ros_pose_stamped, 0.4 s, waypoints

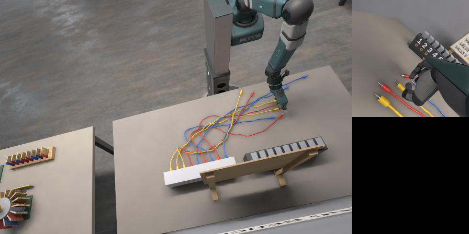R 168 -411 877, 9 1 -100, 9 -100 0, 6, tips 18 32 106, 18 62 108, 7 43 74. Base. Camera -331 -909 2004, -9 45 -89, 97 -16 -18
pose: {position: {x: 0.1680, y: -0.4108, z: 0.8773}, orientation: {x: -0.998, y: -0.046, z: -0.045, w: 0.003}}
gripper: {position: 0.0055}
thumb: {thumb_x: 0.0177, thumb_y: 0.0321, thumb_z: 0.1060}
index: {index_x: 0.0181, index_y: 0.0621, index_z: 0.1078}
middle: {middle_x: 0.0066, middle_y: 0.0431, middle_z: 0.0740}
base: {forward: 0.0000, left: 0.0000, turn_left: 0.000}

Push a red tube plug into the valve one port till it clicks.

pose: {position: {x: 0.1672, y: -0.4074, z: 0.8726}, orientation: {x: -0.998, y: -0.046, z: -0.044, w: 0.003}}
gripper: {position: 0.0054}
thumb: {thumb_x: 0.0177, thumb_y: 0.0316, thumb_z: 0.1061}
index: {index_x: 0.0177, index_y: 0.0623, index_z: 0.1079}
middle: {middle_x: 0.0066, middle_y: 0.0431, middle_z: 0.0741}
base: {forward: 0.0001, left: 0.0000, turn_left: 0.000}
